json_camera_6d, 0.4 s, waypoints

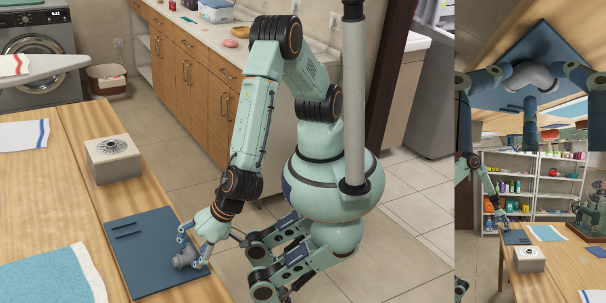R -83 251 1104, -45 72 53, -69 9 -71, 47, tips 0 -31 146, 28 16 146, -27 16 146. Base. Camera 831, 3 -86 -51
{"arm": {"position": [-0.083, 0.251, 1.104], "rotation": [0.557, 0.693, -0.458, -0.695, 0.087, -0.714], "gripper": 0.047, "thumb": [0.000, -0.031, 0.146], "index": [0.028, 0.016, 0.146], "middle": [-0.027, 0.016, 0.146]}, "base": [0.000, 0.000, 0.000]}

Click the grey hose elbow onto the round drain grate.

{"arm": {"position": [-0.089, 0.263, 1.112], "rotation": [0.558, 0.692, -0.458, -0.694, 0.086, -0.715], "gripper": 0.047, "thumb": [0.000, -0.031, 0.146], "index": [0.028, 0.016, 0.146], "middle": [-0.027, 0.016, 0.146]}, "base": [0.000, 0.000, 0.000]}
